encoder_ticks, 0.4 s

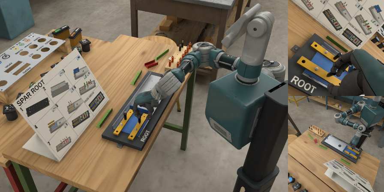R joints 79 0 -87 117 45 -93 82, 356 215 90, -1 0 -100, 86 51 -1, 23, tips 15 27 124, 24 66 125, 6 65 125, -10 40 65, -21 39 57. Torso joints 692. Base. Camera -437 768 1013, 63 -44 -64, -58 -82 0
2944,2048,1057,3376,2557,991,2975,23,15,27,124,24,66,125,6,65,125,-10,40,65,-21,39,57,692,0,0,2048

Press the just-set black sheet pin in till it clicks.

2928,2056,1037,3373,2536,1006,2975,25,15,28,124,24,67,125,7,67,125,-10,41,66,-21,39,59,691,0,0,2048
